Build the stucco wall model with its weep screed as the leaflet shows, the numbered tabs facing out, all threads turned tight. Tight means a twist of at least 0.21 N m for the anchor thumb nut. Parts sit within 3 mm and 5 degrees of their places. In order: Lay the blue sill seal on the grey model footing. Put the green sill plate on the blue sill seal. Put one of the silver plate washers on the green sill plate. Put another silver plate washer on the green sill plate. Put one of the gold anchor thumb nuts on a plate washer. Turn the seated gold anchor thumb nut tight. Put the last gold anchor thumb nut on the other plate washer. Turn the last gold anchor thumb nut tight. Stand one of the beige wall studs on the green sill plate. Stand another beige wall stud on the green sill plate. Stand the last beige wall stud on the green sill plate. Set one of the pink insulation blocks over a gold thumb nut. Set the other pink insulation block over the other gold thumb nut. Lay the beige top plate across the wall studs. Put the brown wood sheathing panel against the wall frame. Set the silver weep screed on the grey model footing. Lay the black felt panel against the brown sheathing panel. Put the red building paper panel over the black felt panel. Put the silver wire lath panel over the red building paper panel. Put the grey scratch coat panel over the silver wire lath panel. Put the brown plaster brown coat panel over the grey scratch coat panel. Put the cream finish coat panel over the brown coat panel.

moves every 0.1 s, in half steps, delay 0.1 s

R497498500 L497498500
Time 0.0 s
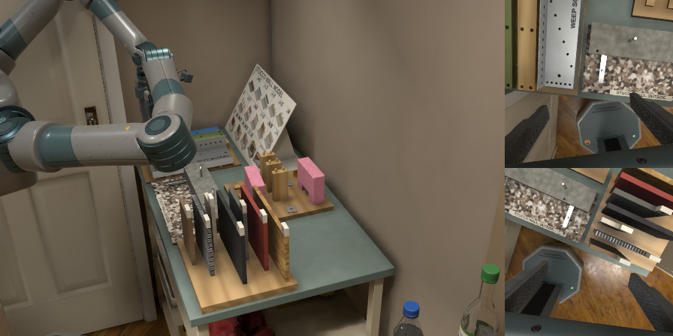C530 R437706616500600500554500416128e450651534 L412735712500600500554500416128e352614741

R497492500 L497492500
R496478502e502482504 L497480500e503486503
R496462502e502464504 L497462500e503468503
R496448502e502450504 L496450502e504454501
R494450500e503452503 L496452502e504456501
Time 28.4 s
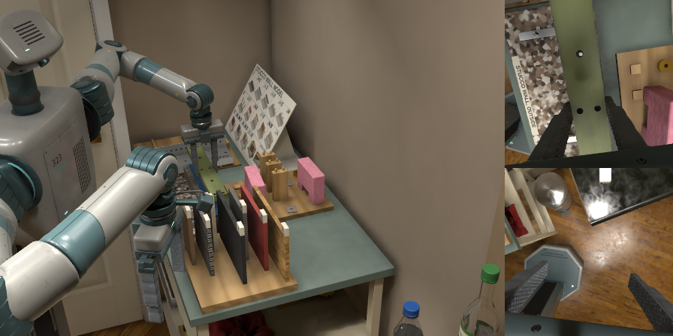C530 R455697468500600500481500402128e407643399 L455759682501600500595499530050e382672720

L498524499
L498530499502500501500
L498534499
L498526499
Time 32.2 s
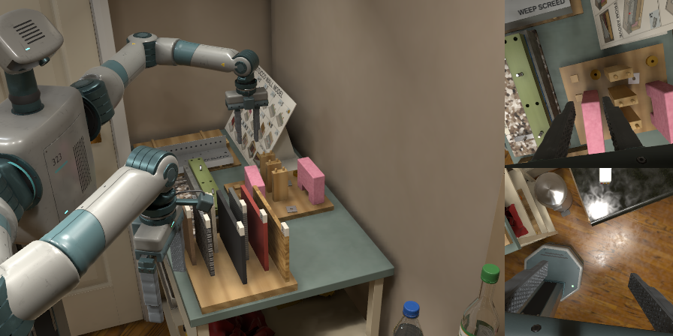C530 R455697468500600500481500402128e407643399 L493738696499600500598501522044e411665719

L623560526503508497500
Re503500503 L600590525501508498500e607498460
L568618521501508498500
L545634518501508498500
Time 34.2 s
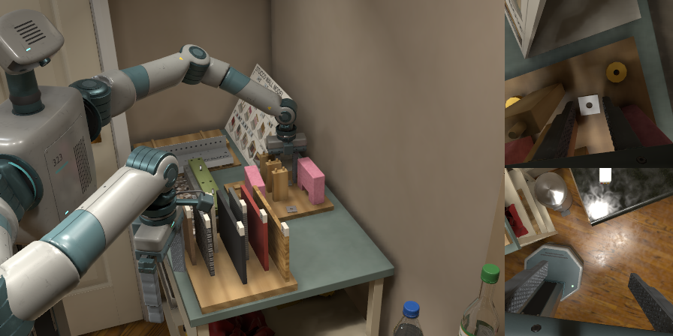C530 R455697468500600500481500402128e407643399 L522783701500600500599500513044e448673703

hold
L498498499498500499460
L498498499500500500460
L498498499500500500469
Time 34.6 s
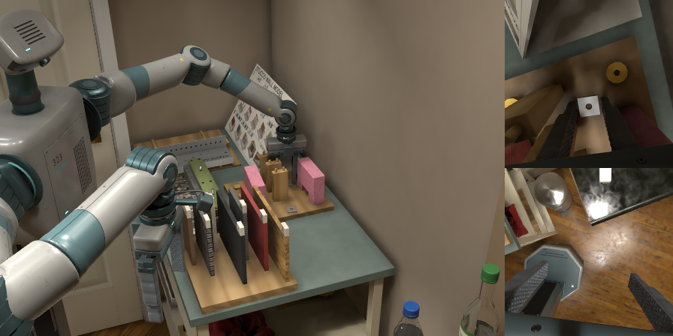C530 R455697468500600500481500402128e407643399 L522784701500600500599500513031e448674703

hold
L498494499e503494497
L498480499e500488500
L498458499e496480505
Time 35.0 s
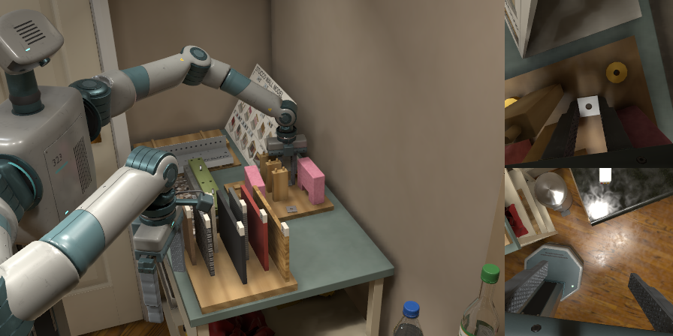C530 R455697468500600500481500402128e407643399 L522784701500600500599500513031e448673703

L497420500
L497388500
L499360504
L499346507
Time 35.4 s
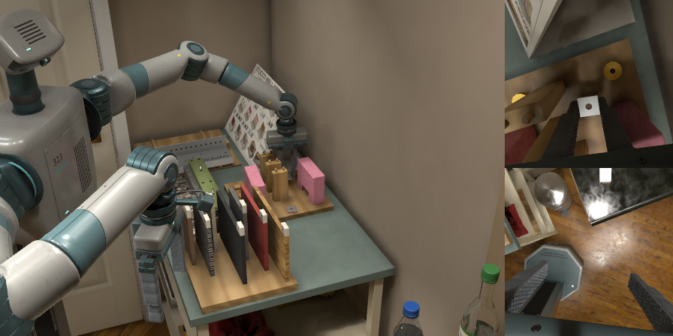C530 R455697468500600500481500402128e407642399 L522775701500600500599500513031e445669705

L500342513
L500340518500498500500
L499340526500496500500
L498342533500494500500
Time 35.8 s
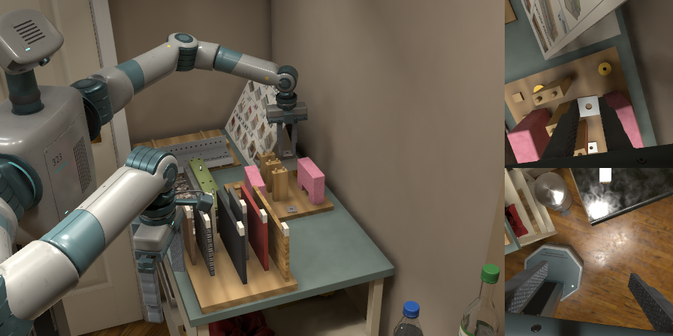C530 R455697468500600500481500402128e407642399 L523752703500600500599500513031e439664709

L491346542500492500500e489464504
L483354548
L458376543502494501500
L431404528502494501500
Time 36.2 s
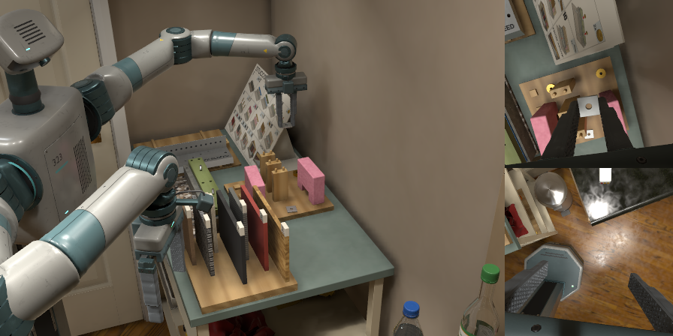C530 R455697468500600500481500402128e407643399 L522729709501600500599499517031e436659710

L397438501502494501500
L372464478499494502500
L355484461499494502500
L348498450499492502500
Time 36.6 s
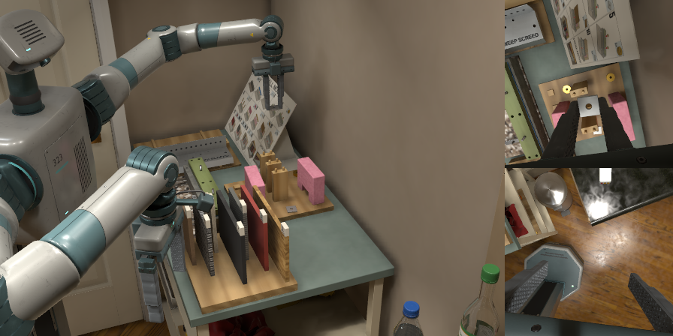C530 R455697468500600500481500402128e407643399 L510717712501600501598499520031e424660715

L346510450499492502500
L345518457499492502500e375556517
L343526477499494502500
L344532496499494502500e357546505
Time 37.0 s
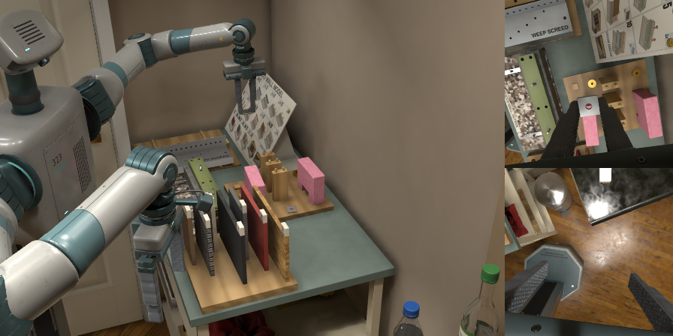C530 R455697468500600500481500402128e407643399 L487717705501600501597499524031e404667720

L348538510499494502500e352522498
L354542515499492502500e349492492
L374554500e368484488
L396570480499494502500e394490486
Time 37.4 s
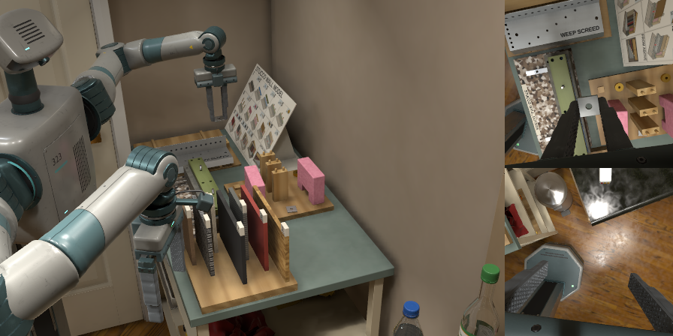C530 R455697468500600500481500402128e407642399 L464723706501600501596499527031e382673720

L427596469e427498488
L452622467499496502500e455506491
L471640475e478510495
L483642483e494514498
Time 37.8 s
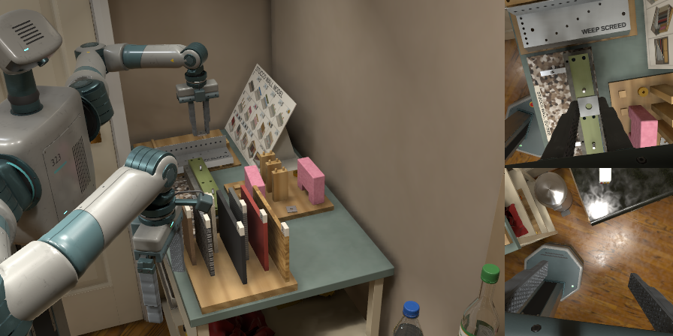C530 R455697468500600500481500402128e407643399 L451736703500600501596500530031e368672718

L489620491
L494590495
L495552496
hold
